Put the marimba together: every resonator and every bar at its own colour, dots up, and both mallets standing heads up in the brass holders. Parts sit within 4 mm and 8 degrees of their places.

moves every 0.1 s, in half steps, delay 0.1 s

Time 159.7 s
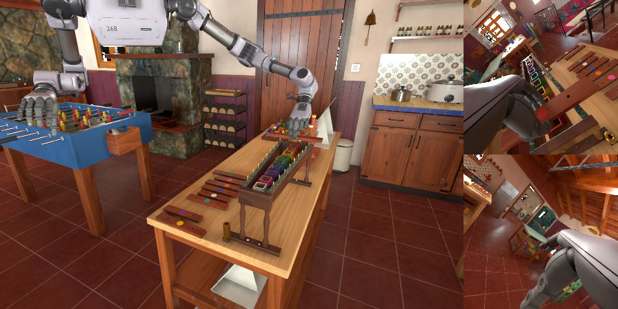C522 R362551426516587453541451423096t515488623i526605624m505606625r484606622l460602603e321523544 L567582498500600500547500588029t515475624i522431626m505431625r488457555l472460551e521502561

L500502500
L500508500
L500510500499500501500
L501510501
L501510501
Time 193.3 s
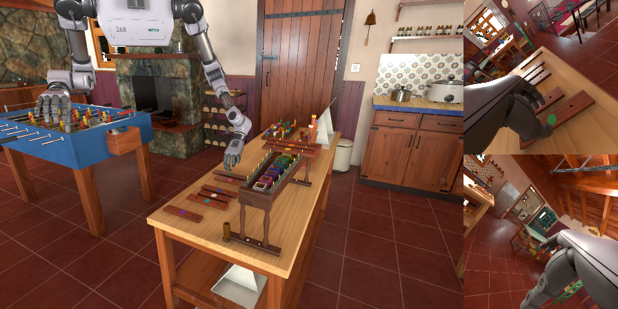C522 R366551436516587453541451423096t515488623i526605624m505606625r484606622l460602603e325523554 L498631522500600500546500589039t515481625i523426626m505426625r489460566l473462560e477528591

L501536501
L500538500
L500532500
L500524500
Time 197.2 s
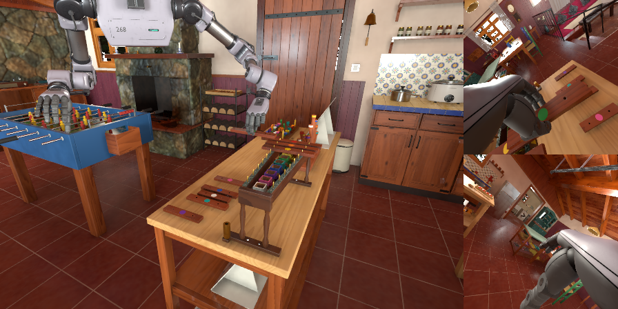C522 R366551436516587453541451423096t515488623i526605624m505606625r484606622l460602603e325523554 L526575492500600500547500589029t515475624i522431625m505431626r488457556l472460551e516507585

L574500418
L573502420
L571506421
L560514432
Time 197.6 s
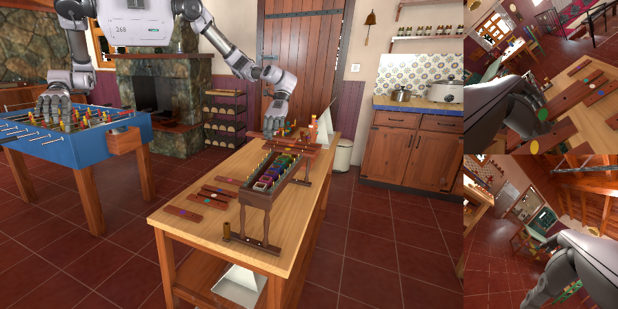C522 R366551436516587453541451423096t515488623i526605624m505606625r484606622l460602603e325523554 L544576473499600499547501588029t515475624i522431625m505431626r488457556l472460551e513519559

L545522451
L527528473
L512526489
L503518497
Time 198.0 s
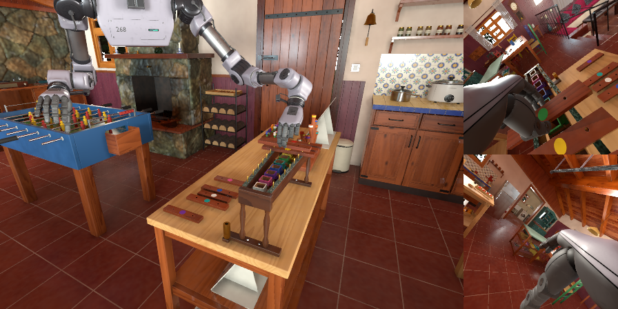C522 R366551436516587453541451423096t515488623i526605624m505606625r484606622l460602603e325523554 L550580465499600500547501588029t515475624i522431625m505431626r488457556l472460551e511521545

L501508501501500499500
L500502500
L500500500
hold
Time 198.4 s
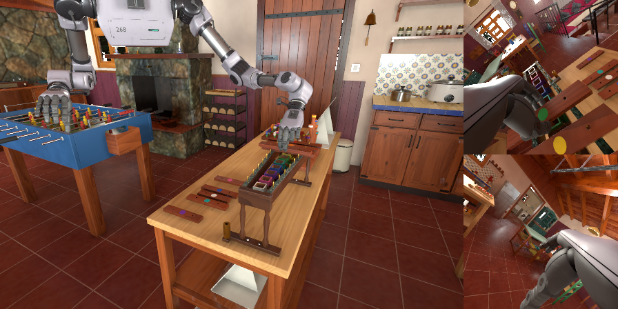C522 R366551436516587453541451423096t515488623i526605624m505606625r484606622l460602603e325523554 L550582465500600500547500588029t515475624i522431625m505431626r488457556l472460551e511521544

L500502500499500499500
L501506499497502497500
L500510500
L500510500
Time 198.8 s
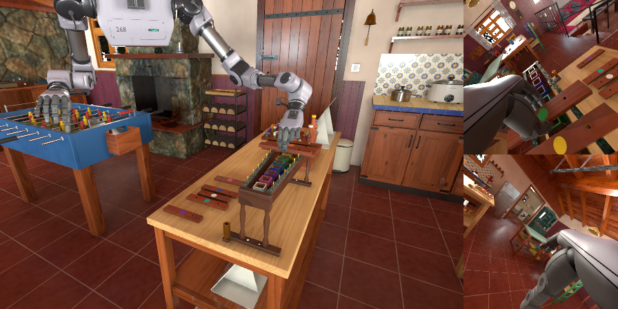C522 R366551436516587453541451423096t515488623i526605624m505606625r484606622l460602603e325523554 L550583465501600499547500588029t515475624i522431625m505431626r488457556l472460551e510522544

L500510500t503481495
L500510500
L499512499
L500512500
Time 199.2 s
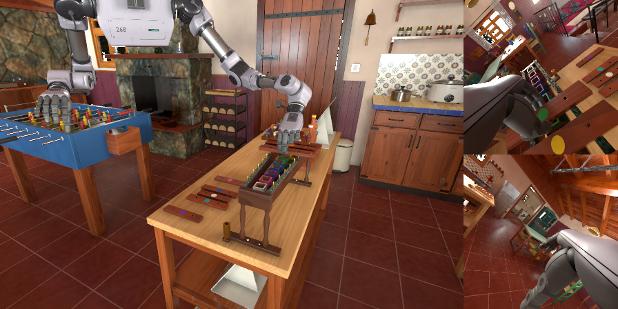C522 R366551436516587453541451423096t515488623i526605624m505606625r484606622l460602603e325523554 L550585465501600499548500588029t516475624i522431625m505431626r488457556l472460551e510522543

L500510500
L500510500
L500510500
L500510500
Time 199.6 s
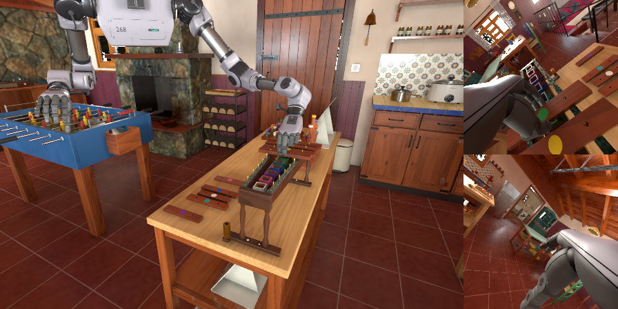C522 R366551436516587453541451423096t515488623i526605624m505606625r484606622l460602603e325523554 L550587465501600499548500588029t516475624i522431625m505431626r488457556l472460551e509523542

L500508500
L500506500
L500500500
hold
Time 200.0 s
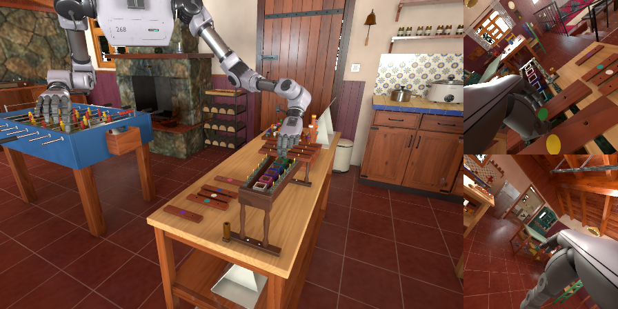C522 R366551436516587453541451423096t515488623i526605624m505606625r484606622l460602603e325523554 L550588465501600499548500588030t516476625i523430625m505431626r488457556l472460551e509523542

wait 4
Lt501484496i499508498m500508497
Lt500493499i500504499m500503499
Lt500501500i500499500m500499500
hold
Lt500501500i500499500m500499500
Li500499500m500499500
Lt500502500i500498500m500498500
Lt500504500i500497500m500497500
Lt500505500
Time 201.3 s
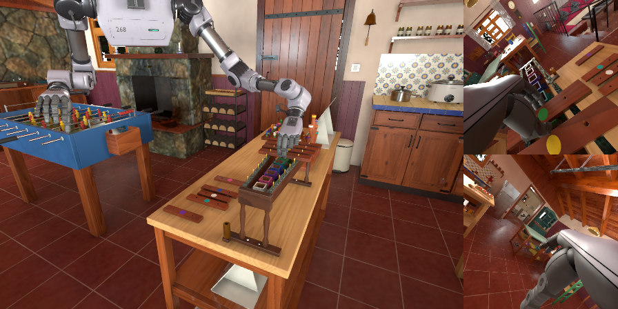C522 R366551436516587453541451423096t515488623i526605624m505606625r484606622l460602603e325523554 L550589465501600499547500588034t516477625i523428625m505428626r488457556l472460551e509523542

Li500499500
L501500501t500505500
L501490501
L500478503
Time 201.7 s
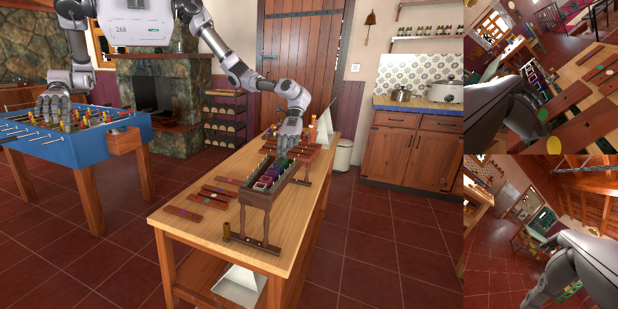C522 R366551436516587453541451423096t515488623i526605624m505606625r484606622l460602603e325523554 L550588465501600499548500588038t516480624i523427625m505426626r488457556l472460551e509523542

L480464502t500504500
L453456499499500501500t500501500
L425466498t500498500r500502504l500502504
L405488497r500501505l500501504
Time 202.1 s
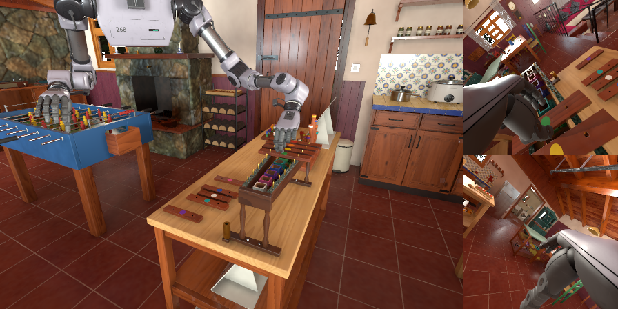C522 R367551436516587453541451423096t515488623i526605624m505606625r484606622l460602603e325523554 L543581465501600499547501588041t516483624i523427625m505426626r488457556l472460551e507524550

L393500495t499497500r500500506l500501505
L390504495m500500499r500501506l500501505
L395508495
L393516495r500502504l500501503
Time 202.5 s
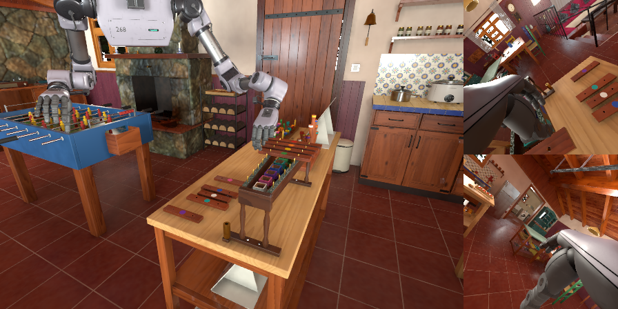C522 R367551436516587453541451423096t515488623i526605624m505606625r484606622l460602603e325523554 L521580464501600498547501588038t515480624i523427625m505427625r489459563l473462557e493533556

L397528497
L401540496r500500501
L407554496
L415564496501500501500
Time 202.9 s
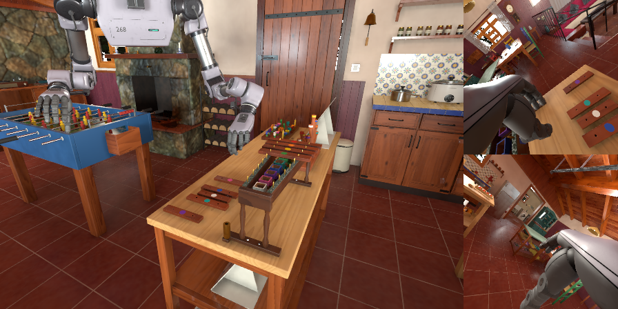C522 R366551436516587453541451423096t515488623i526605624m505606625r484606622l460602603e325523554 L497589464501600498547501588038t515480624i523427625m505427625r489460566l473462559e472540555

L422574498
L432582497
L438590497
L446592498
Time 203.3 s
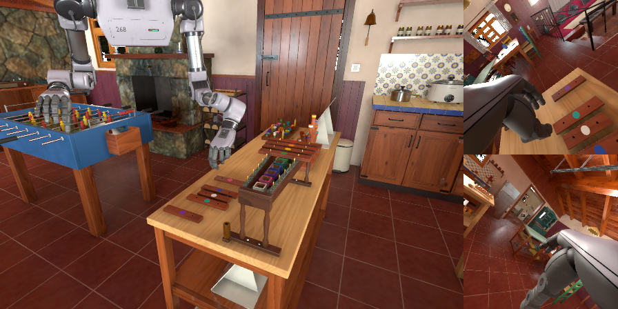C522 R366551436516587453541451423096t515488623i526605624m505606625r484606622l460602603e325523554 L482606463500600499547501588038t515480624i523427625m505427625r489460566l473462559e456542551

L455586498
L460582498
L472572499
L486558499
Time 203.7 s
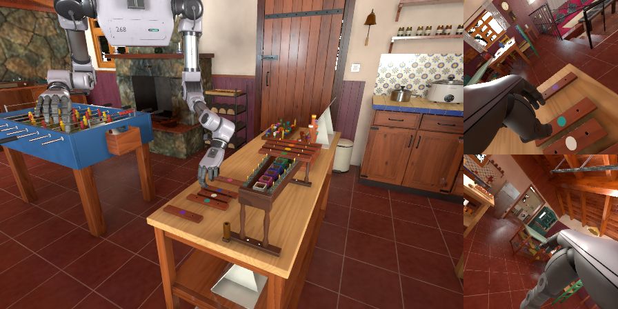C522 R366551436516587453541451423096t515488623i526605624m505606625r484606622l460602603e325523554 L473624463500600499547501588038t515480624i523427625m505427625r489460566l473462559e452541546

L499536499
L500520500
L500508500
hold
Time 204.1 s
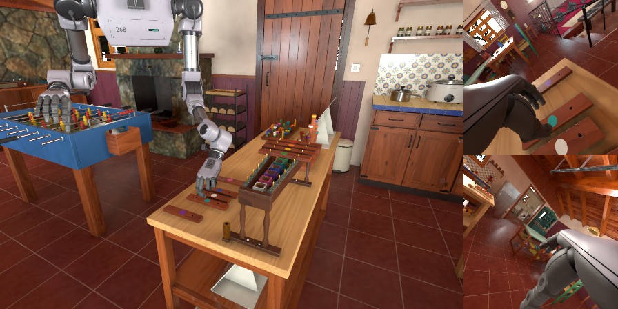C522 R366551436516587453541451423096t515488623i526605624m505606625r484606622l460602603e325523554 L473629463500600499547501588038t515480624i523427625m505427625r489460566l473462559e453541544

hold
hold
L500512500t500499500i500501500
L501524499m500501500
L503536500500498500500
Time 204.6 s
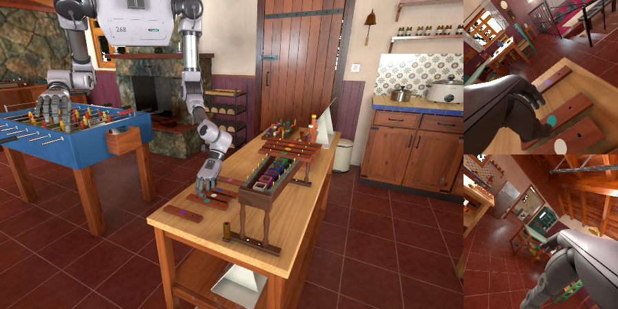C522 R366551436516587453541451423096t515488623i526605624m505606625r484606622l460602603e325523554 L473631463500600499547501588038t515479624i523427625m505427625r489460566l473462559e454541542

L503540500
L500534500
L500522500
L501512501
